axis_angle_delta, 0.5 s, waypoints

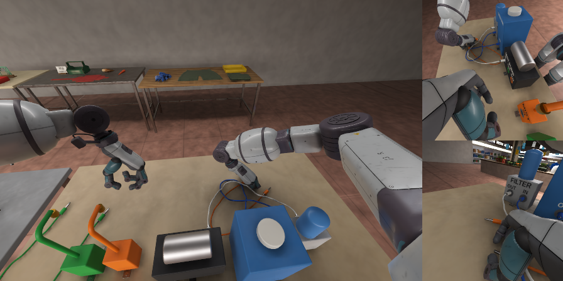R 578 -274 840, 18 -34 -92, -88 -47 0, 14, tips 24 33 133, 26 82 135, 8 54 93. L 449 257 1075, -40 32 -86, -14 90 41, 10, tips 24 -37 133, 26 -80 135, 9 -54 93. Base. Camera 126 -10 1547, 75 -9 -65, -11 -99 0

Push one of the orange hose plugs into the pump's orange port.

right position: -0.3 0.6 1.4; rotation: -0.03 -0.77 0.63 0.6; gripper: 1.3; thumb: 0.0 0.0 0.0; index: 0.0 0.0 0.0; middle: 0.0 0.0 0.0
left position: 0.0 0.0 0.0; rotation: 0.98 0.04 -0.19 0.3; thumb: -0.1 0.0 0.0; middle: 0.0 0.0 -0.1
base: 0.0 0.0 0.0
